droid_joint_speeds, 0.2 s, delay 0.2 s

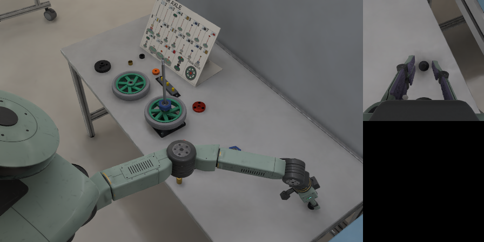R joints 18 85 88 48 108 61 152, 830 -535 46, 37 -33 -87, -66 -75 0, 40. Torso joints 606. Base. Camera -62 -613 1334, 53 40 -75, 60 -80 0

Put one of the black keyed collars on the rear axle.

[0.01, -0.03, 0.01, -0.03, 0.01, -0.03, 0.01, 0.66, 0.000, 0.000, 0.000, 0.00]
